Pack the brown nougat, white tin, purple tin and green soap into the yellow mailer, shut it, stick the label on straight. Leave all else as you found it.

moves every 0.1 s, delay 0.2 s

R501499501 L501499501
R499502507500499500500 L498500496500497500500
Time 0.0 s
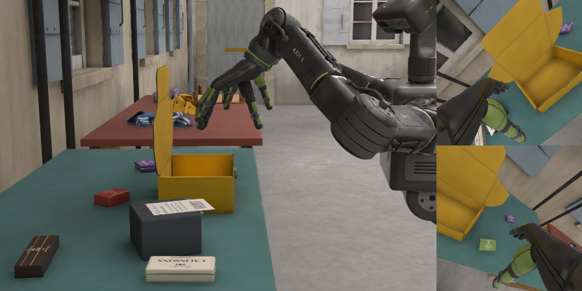C510 R520549660501600500401501517096t515488623i521606624m504606625r487607622l472604602e574522723 L507546560500600500599500484096t515512623i521394624m504394625r487393622l472396602e563538501

R495507515500498500500t500501500i500499500m500499500r500499500l500499500 L492503488500491500500t500499500i500501500m500501500r500501500l500501500
R490514529500497501500t500512501i500488501m500488500r500488500l500491505 L484507478500483500500t500491501i500509501m500506500r500507500l500505503
R484522542500495501500t500511501i500487501l500492504 L477511468500476500500t500495502i500503501m500502500
R481526549499494500500t500508501i500494501m500489500r500489500 L472513461500472500500t500492501i500506501m500505500l500502501
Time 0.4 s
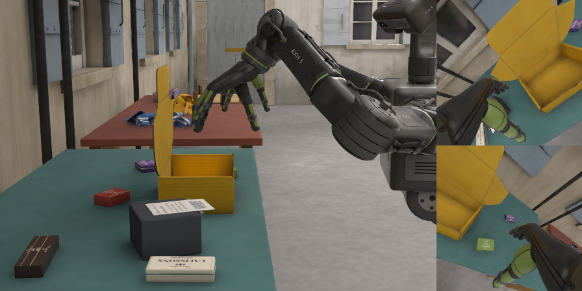C510 R518552666501600500401501514096t515491624i521602625m504603625r488604622l472602603e577526728 L503548554500600500600500498096t515510624i521397625m504395625r488395622l472397603e564539501

R480527551499494500500t500504500i500497500l501496502 L470514459499470500500i500504500m500505500r500505500l500502501
R480527551500494501500t500505501i500498500m500499500r500498500 L470513458499470501500l500503502
R481526550500494501500t500509501i500494500 L470513458499470501500m500505500
R484522543500495501500t500502500i500501500m500499500 L470514458500470501500t500496500i500501500m500501500e489498509
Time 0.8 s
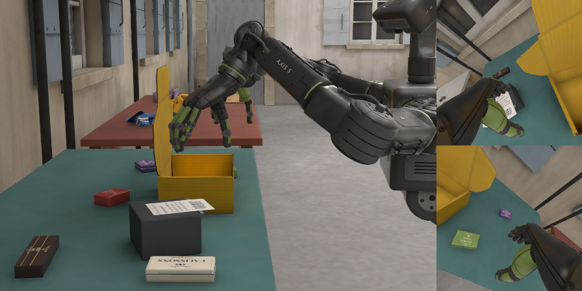C510 R509564688501600500400501505077t515501625i521593626m504593625r488593622l473594608e586537738 L490554536500600500591500541084t515502625i521404626m504402625r488403622l472403606e562541502

R488516531500497501500t500498499i500501500m500499500 L470514459500470500500t499500500r500501500
R494508517500498501500 L470513458499470501500t500501500m500501500
R499502506 L470513459499470501500
R501499501t500499500 L476511466499475500500
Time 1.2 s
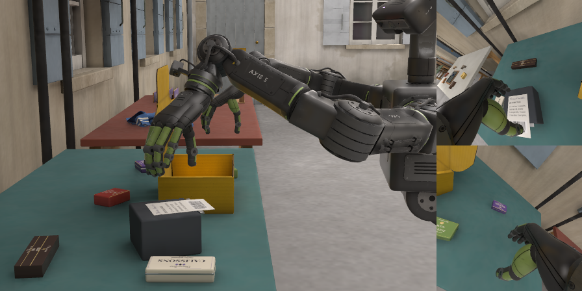C510 R503572703500600499400500499075t515502624i521592626m504592625r488593622l473594607e590542742 L476561517500600500563499577082t515501625i521405626m504403625r488404622l472403606e556541507

L483507476499482500500
L490503486499490501500
L497500495500496501500
L500499500500499501500
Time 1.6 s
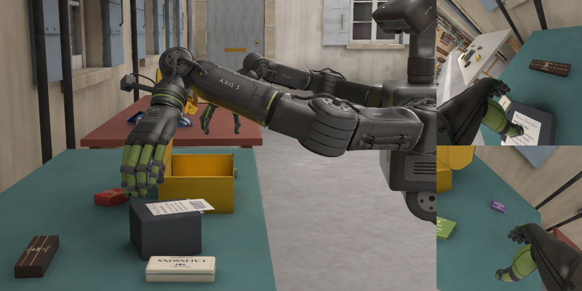C510 R503572703500600499400500499076t515501624i521592626m504592625r488593622l473594607e591543742 L468565506501600500539500592082t515502625i521405626m504404625r488404622l472403606e549540515

hold
hold
hold
hold
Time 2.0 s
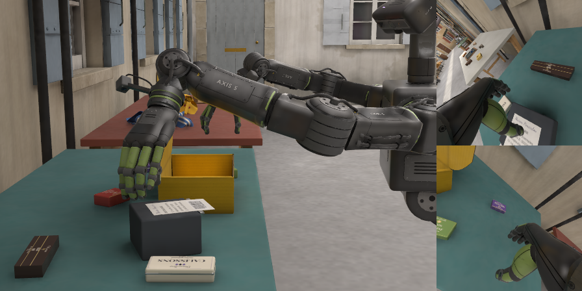C510 R503572703500600499400500499076t515501624i521592626m504592625r488593622l473594607e591542742 L468565506500600500538500592082t515502625i521405626m504404625r488404622l472403606e549540515

L502497501
hold
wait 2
B501499502
B507495511
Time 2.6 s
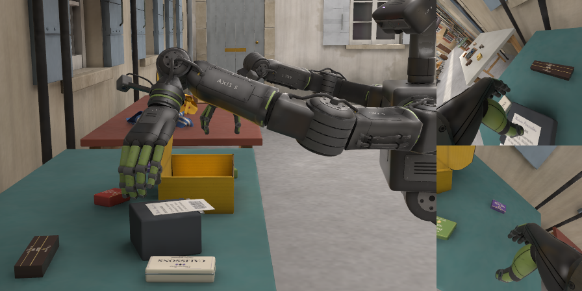C510 R503572703500600499400500499076t515501624i521592626m504592625r488593622l473594607e591542742 L468565506500600500538500592082t515502625i521405626m504404625r488404622l472403606e549540515

R501499501 B517487526
B527479542
B536473555
B541470563
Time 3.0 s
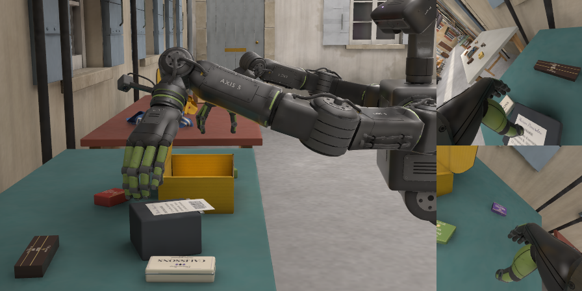C510 R495571699499600500400499493076t515501624i521592626m504592625r488593622l473594607e576543745 L471565501500600500533500594082t515502625i521405626m504404625r488404622l472403606e551540516

B543469565
B540471562
B535475554
B527480542
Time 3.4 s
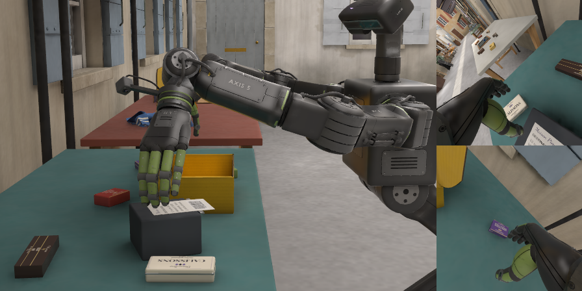C510 R464572689500600499403500475076t515501624i521592626m504592625r488593622l473594607e535543747 L478565489500600500514500599082t515502625i521405626m504404625r488404622l472403606e555540518

B517487527
hold
hold
hold
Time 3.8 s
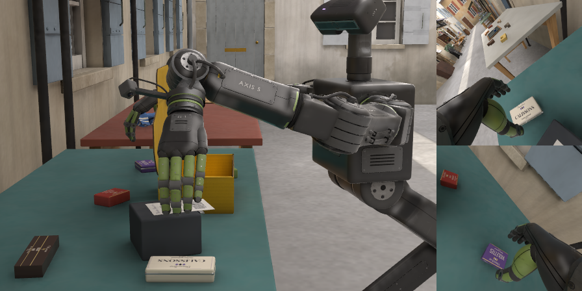C510 R448573679500600499407500464076t515501624i521592626m504592625r488593622l473594607e517542746 L484565482500600500503500600082t515502625i521405626m504404625r488404622l472403606e558540518

hold
hold
hold
hold
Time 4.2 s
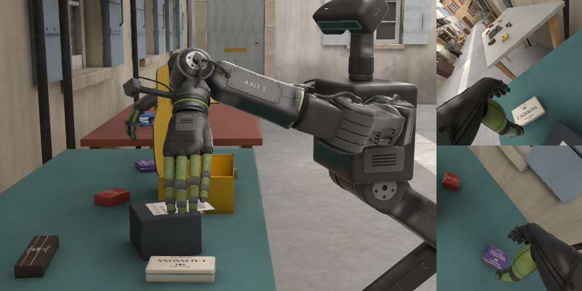C510 R449572679500600499407500464076t515501624i521592626m504592625r488593622l473594607e518542746 L485565482500600500503500600082t515502625i521405626m504404625r488404622l472403606e557540519

hold
hold
hold
R500506501 L501506500
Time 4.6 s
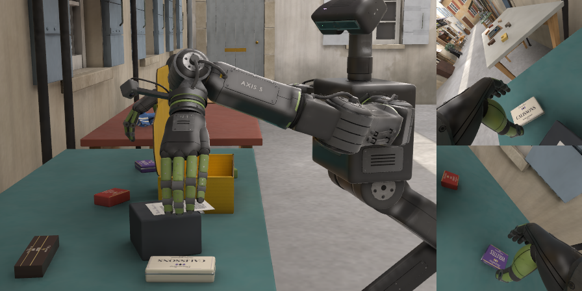C510 R449572679500600499407500464076t515501624i521592626m504592625r488593622l473594607e518542746 L485565482500600500503500600082t515502625i521405626m504404625r488404622l472403606e557540519

R500515502500499500500 L501515500
R499525502 L501526499
R499531503500499500500t500505500i500496500m500495500r500495500l500496501 L501534499
R499531502 L502537499
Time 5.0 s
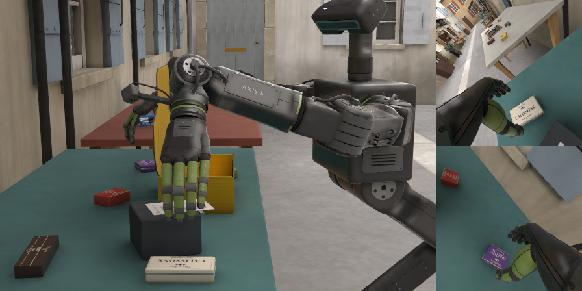C510 R449577679500600500407500463076t515501624i521592626m504592625r488593622l473594607e518545747 L485569482500600500503500600082t515502625i521405626m504404625r488404622l472403606e559544518

R500526502500499500500t500505500i500496500m500495500r500495500l500495501 L502534499t500496500i500504500m500505500r500505500l500501501
R501519501t500505500i500496500m500495500r500495500l500493501 L501528499500499500500
R501513501t500505500i500496500m500495500r500495500l500493501 L501522500t500496500i500504500m500505500r500505500l501502501
R500506501t500505500i500496500m500495500r500495500l500494500 L501515501t500496500i500504500m500505500r500505500l501505502
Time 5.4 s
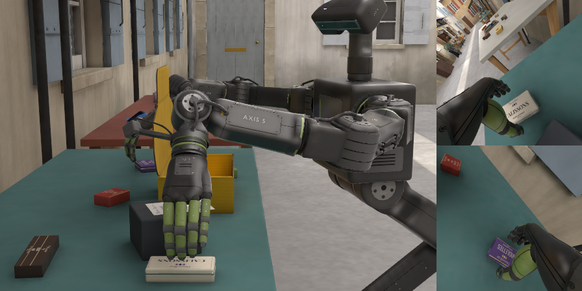C510 R448590680501600500407501462067t515506624i521588626m504587625r488588622l473589609e519550748 L485585481500600500503500600078t515500625i521407626m504407625r488407622l472404606e561550516

R501502500t500505500i500496500m500495500r500495500l500496500 L501508501i500504500m500505500r500505500l500505502
R501499500t500504500i500496500m500495500r500495500l500496500 L501503500t500496500i500504500m500505500r500505500
Rt500504500i500496500m500495500r500495500l500495500 Lt500497500i500504500m500505500r500505500l500505501
Rt500504500i500495500m500495500r500495500 Lt500497500i500504500m500505500r500505500l500504500
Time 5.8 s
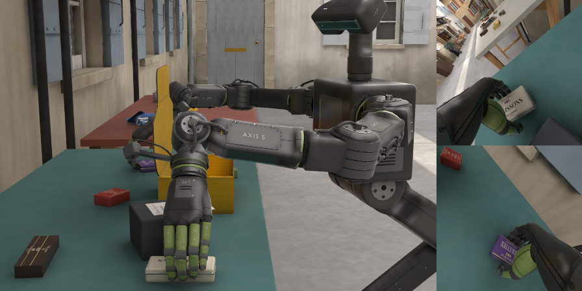C510 R448593680500600500407500462055t515512624i521583626m504581625r488581622l473581609e519550748 L485592481500600500503500600068t515496625i521412626m504413625r488413621l472410609e561553516

Rt500504500i500495500m500498500r500495500l500496500 Lt500497500i500504500m500505500r500505500l500503500
Rt500499500i500495500m500500499r500498500l500495500 Lt500496500i500505500m500505500r500505500l500504500
Rt500501500i500499500m500499500l500498500 Lt500496500i500505500m500505500r500505500l500505500
Rt500506500i500498500m500498500 Lt500496500i500505500m500505500r500505500
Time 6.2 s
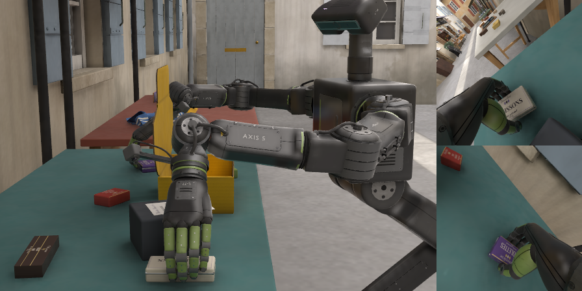C510 R448593680500600500407500462050t515513624i521578626m504578626r488576622l473576609e519550748 L485592481500600500503500600059t515492625i521417626m504419625r488419622l472414609e561553516

Rt500512499i500497499m500497500r500499500 Lt500501500i500505500m499500500r499500500l500504500
Rt500514498i500495499m500496499 Lt500498500i500501500m500501500r499500500l500505500
Rr500498499 Lt500492499i500502499m500501499r500501500
Ri500493499m500495499l500499500 Lt500486499i500504499m500503499
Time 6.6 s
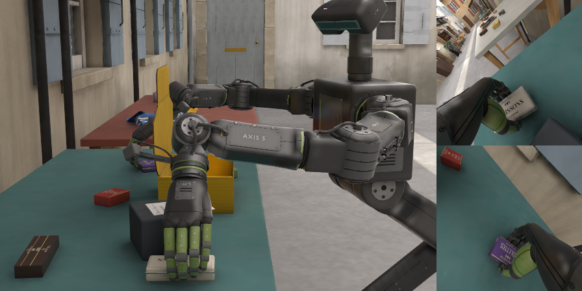C510 R448593680500600500407500462048t515514625i521578625m504577626r488577622l473574609e519550748 L485592481500600500503500600056t515492625i521422626m504421626r487422622l473420609e561553516

hold
L501497501t500487499i500507499m500505499l500502500
R501493501r500499500 L501492501r500502500
R503486500 L502485502500501500500e501491499
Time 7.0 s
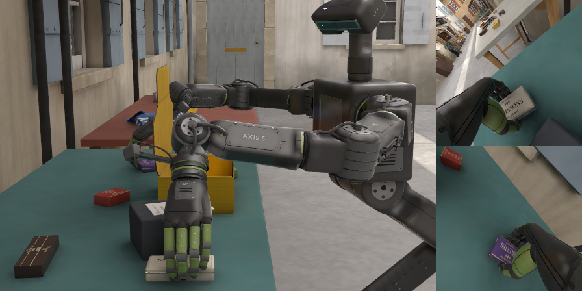C510 R448593680500600500407500462048t516515624i521577625m504577625r487576621l473573609e519550748 L485592481500600500503500600054t516490624i521421625m504421625r487421622l473424609e561553516

R509478497 L505474505500505500500i500507500
R518471494 L510463510500509500500
R530467489 L515456517500514500500
R539467485 L520454522500519500500
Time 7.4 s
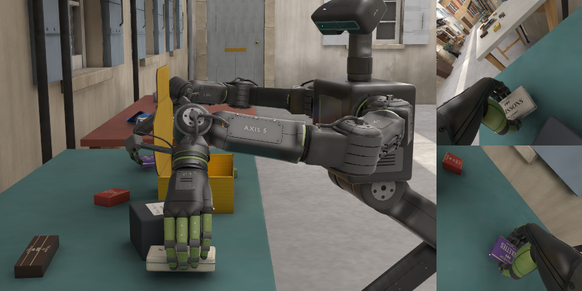C510 R451586679500600500407500462048t515515624i521577625m504577625r487577621l472573609e519548749 L487584482500600500508500600054t516490624i521421625m504421625r487422622l473426609e565548514

R542467484500499500500 L524459526500521500500
R542469484e501483499 L527467530500522500500
R535475486 L531479536501522500500
R526481490 L534490541501522500500
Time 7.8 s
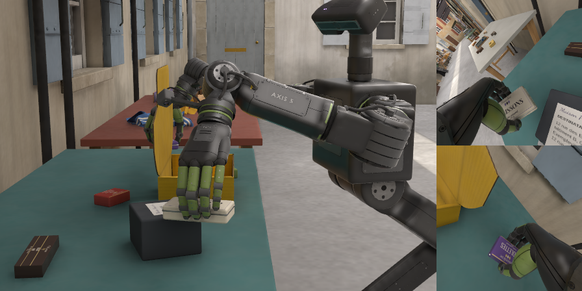C510 R467571672500600500408499461048t515515624i521577625m504577625r487577621l472573609e521541749 L496566492500600499536501593054t516490624i521421626m504421625r487422622l473426609e577545510

R515489495 L535496544500522500500
R505495498 L535496545501522499500
R501498500 L534494547501522499500
L533493547501522500500
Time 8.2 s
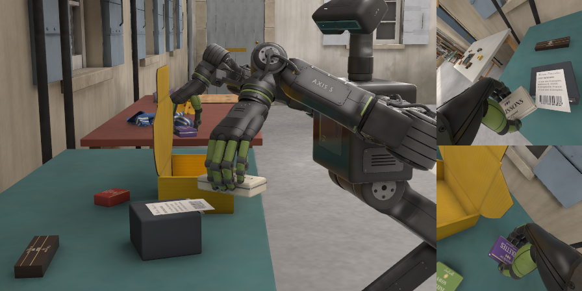C510 R477565668500600500408500461048t515515624i521577625m504577625r487577621l473573609e520538748 L510562510499600499564501576054t516490624i521421626m504421625r487422622l473426609e593546507

L533493546501522500500
L531493543501521499500
L523495534501516499500
L515496523501511500500
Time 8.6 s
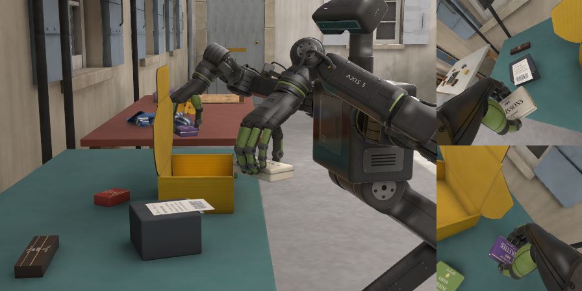C510 R477565668500600500408500461048t515515624i521577625m504577625r487577621l473573609e520538748 L525560530500600499586501551054t516490624i521421626m504421625r487422622l473426609e604546507

L507497512
hold
L500499501t499488499r500503499
hold
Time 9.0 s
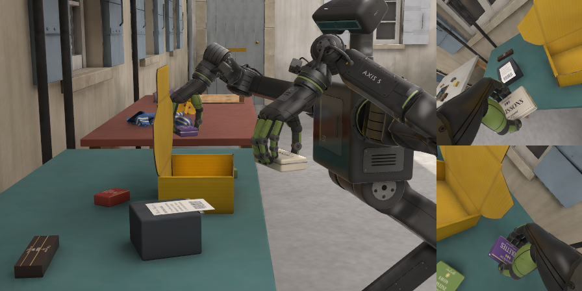C510 R477565668500600500408500461048t515515624i521577625m504577625r487577621l473573609e520538748 L530559539500600499592501539054t516490624i521421626m504421625r487422622l473426609e606546508

L500499501
hold
L499499501
hold
hold
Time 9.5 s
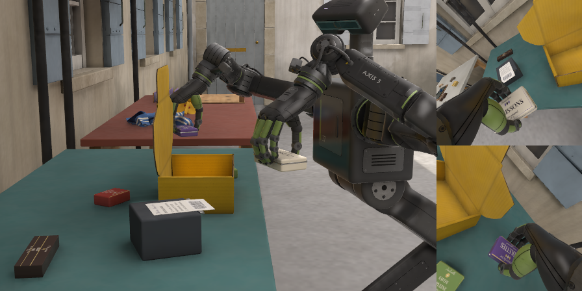C510 R477565668500600500408500461048t515515624i521577625m504577625r487577621l473573609e520538748 L530559539500600500592500539054t516490624i521421626m504422625r487422621l473426609e606546508

hold
B500503496
B500511485
B500523469
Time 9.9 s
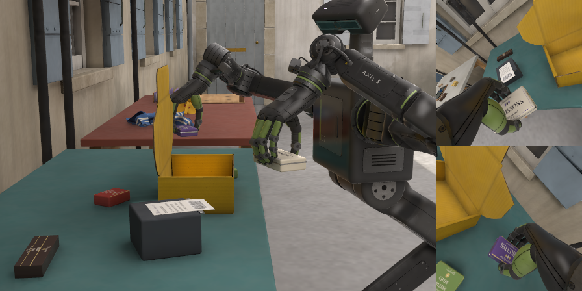C510 R477565668500600500408500462048t515515624i521577625m504577625r487577621l473573609e520538748 L530559539500600500592500539054t516490624i521421626m504422625r487422621l473426609e606546507

B501534454
B502543443
B503548436
B503550432
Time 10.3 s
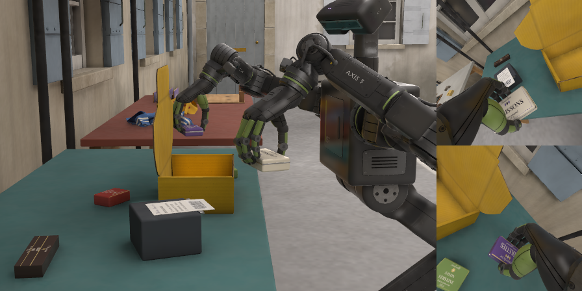C510 R483565670500600499403500474048t515515624i521577625m504577625r487577621l472573609e536538743 L519559535500600500596500527054t516490624i521422626m504422625r487422621l473426609e590546494

B503549433
B502546438
B502539447
B502530459
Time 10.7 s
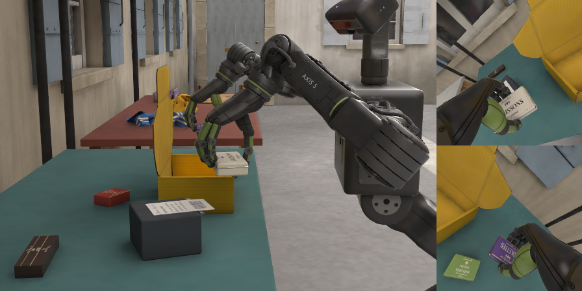C510 R493565670500600500400500494048t515515624i521577625m504577625r487577621l473573609e561538732 L501559531500600500600500507054t516490624i521422626m504422625r487422621l473426609e562546477

B501519474
hold
hold
hold
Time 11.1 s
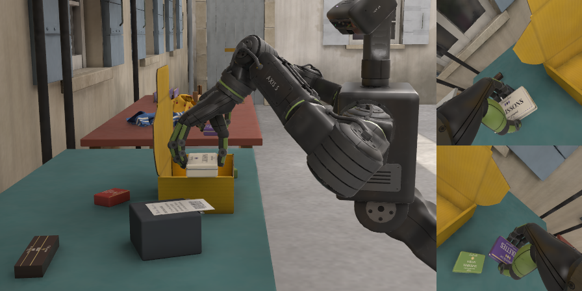C510 R497565670500600500400500503048t515515624i521577625m504577625r487577621l473573609e570538726 L492559531500600500600500498054t516490624i521422626m504422625r487422621l473426609e548546471

hold
hold
hold
Rt499513499m500495499
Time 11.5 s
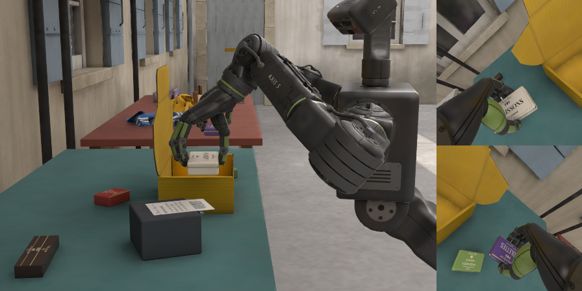C510 R497565671500600500400500502048t515515624i521577625m504577625r487577621l473573609e569538726 L493559531500600500600500498054t516490624i521422626m504422625r487422621l473426609e549546472

hold
hold
R499500491
R498500479
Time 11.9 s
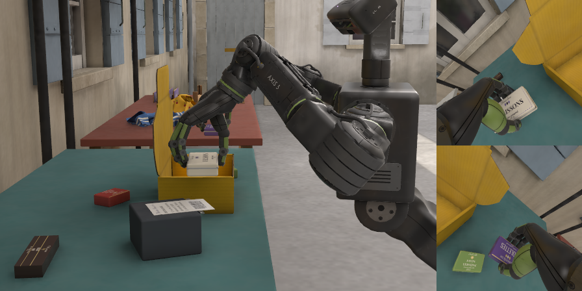C510 R497565671500600500400500503048t515515625i521577625m504577625r487577622l473573609e569538726 L493559531500600500600500498054t516490624i521422626m504422625r487422621l473426609e549546471

R495501464
R493501452
R493502446
R493502444
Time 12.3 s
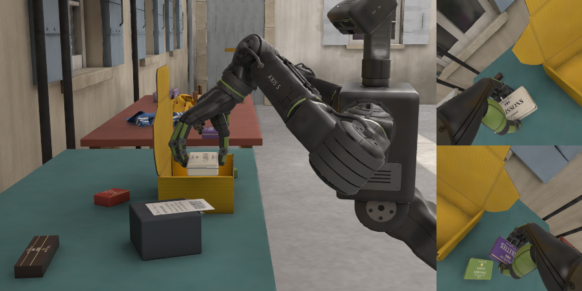C510 R495565656500600500400500502048t515515625i521577625m504577625r487577622l472573609e558536719 L493559531500600500600500498054t516490624i521422626m504422625r487422621l473426609e549546471

R493502444500499500500
R493502445
R493501446
R494501450
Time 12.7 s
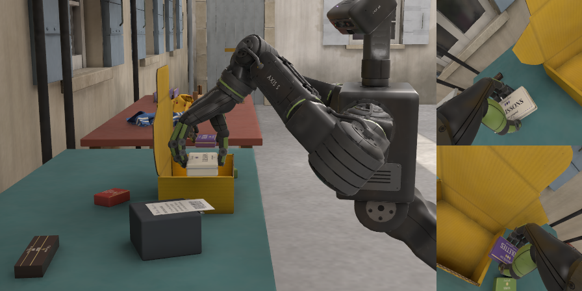C510 R491567631500600500400500502048t515515625i521577625m504577625r487577622l472573609e540532702 L493559531500600500600500498054t516490624i521422626m504422625r487422621l473426609e549546471

R496501462
R498500475
R499499488
hold
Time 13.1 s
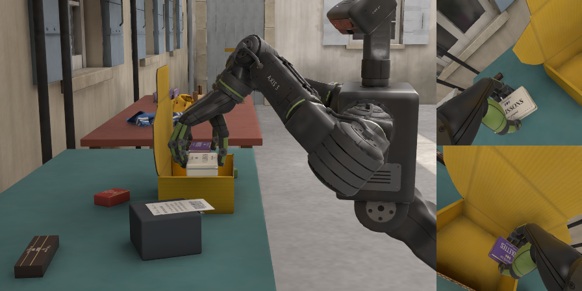C510 R488567613500600500400500502048t515515625i521577625m504577625r487577622l472573609e531529687 L493559531500600500600500498054t516490624i521422626m504422625r487422621l473426609e549546472

Lt498487499m501504500r500501500
hold
hold
hold
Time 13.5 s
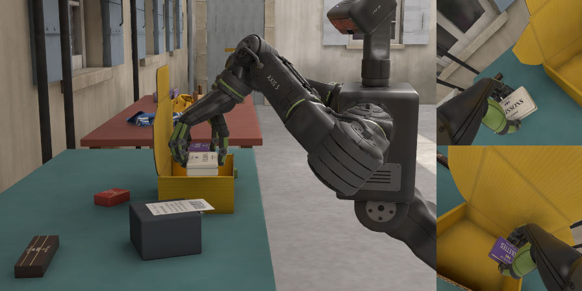C510 R488567612500600500400500502048t515515625i521577625m504577625r487577622l472573609e530529686 L493559531500600500600500498054t515490624i521422626m504421626r487422622l473426609e549546472

hold
R501499502
hold
Lt501487499
hold
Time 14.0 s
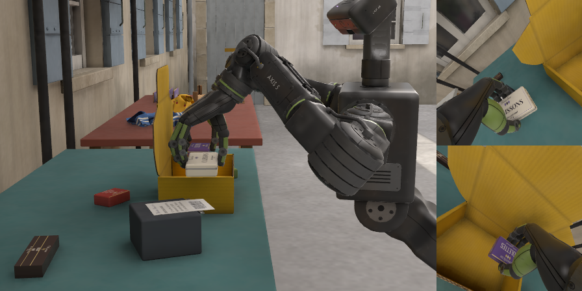C510 R488567612500600500400500502048t515515625i521577625m504577625r487577622l472573609e530529687 L493559531500600500600500498054t514490624i521422626m504421626r487421622l473426609e549546471

hold
R501506501
R501515501t501513498i499494500
R500527501
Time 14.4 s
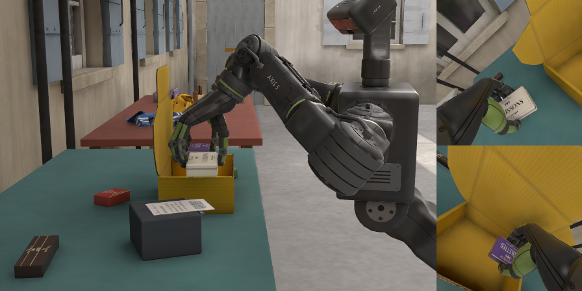C510 R488569612500600500400500502048t515515625i521577625m504577625r487577622l472573609e530530687 L493559531500600500600500498054t515490624i521421626m504421626r487421622l473426609e549546471

R500535501
R500537501
R500533501
R500524501
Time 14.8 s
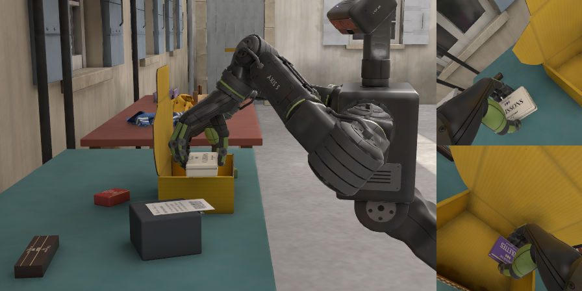C510 R488583612500600500400500502048t516515624i520578626m504577625r487577622l472573609e529538688 L493559531500600500600500498054t515490624i521421626m504421626r487421622l473426609e549546471

R501515500t500509499i500495499m500496499
R501507501t500503500i500498500m500499500r500499500
Rt500499500i500501500m500501500r500501500l500501500
Rt500497500i500504500m500503500r500504500l500504500
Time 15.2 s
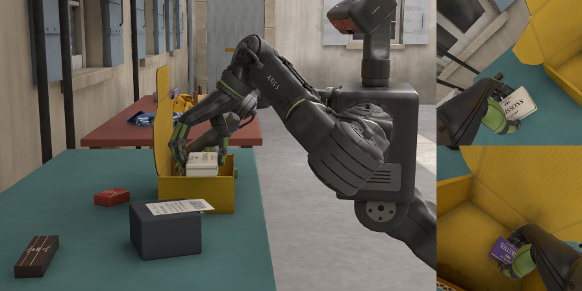C510 R488591612500600500400500502048t516514625i520578626m504577625r487577622l472573609e528542688 L493559531500600500600500498054t515490624i521421626m505421626r487421622l473426609e549546471

R501496500t500495500i500505500m500505500r500506500l500506500 Lt502487499m499504499
R501486500t500491500i500509500m500510500r500510500l501512500 L501499502
R501475501t500494500m500508500 L501499505
R501464501i501504500 L499500517
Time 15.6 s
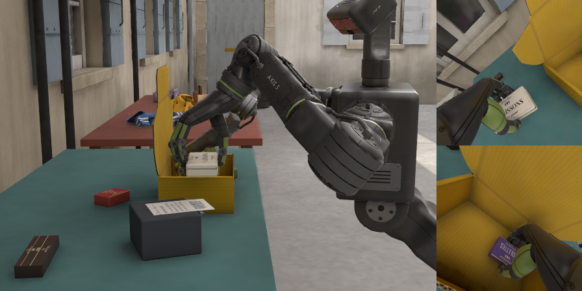C510 R488589612500600500400500502059t515509625i520584626m504583626r487583622l473580609e529541688 L493559531500600500600500498054t516490624i521421626m504422626r487422622l473426609e549546472

R502457502 L498502531
R505461510500498500500 L497505545
R508470521500496500500t500496500i500504500m500504500r500504500l499506499 L496506555t499487499m501504499
R514484535500493500500 L495506560
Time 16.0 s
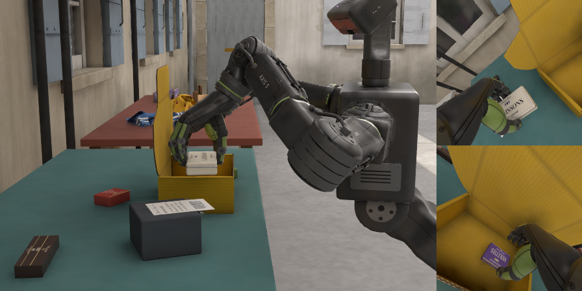C510 R489572614500600500400500500067t515506625i521588626m504588625r487588622l473586609e531532689 L491561543500600500600500498054t517490624i521421626m503422626r487422622l473426609e536544477

R519496547500490500500 L496506560e450488545
R522503553500489500500l500502499 L496507560e461477544
R523504554500489500500 L497506558e469471545
R522504553500488500500 L497505550e476476542
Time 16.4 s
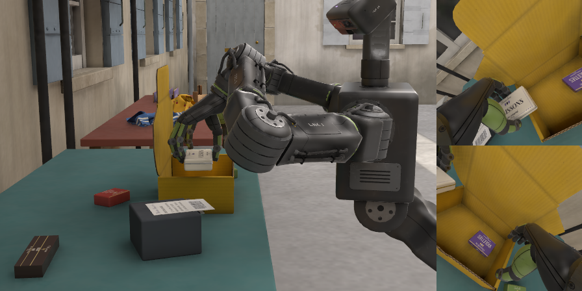C510 R496569633500600500401500487075t515502625i521591626m503591625r487591622l472592608e544534708 L489564570500600500600500498054t516490624i521421626m504422626r487422622l473426609e514538497

R521504550500489500500 L497504541500500500500e481485537
R516503539500492500500 L499502525
R511502525500495499500 L500500511
R506500511501497499500
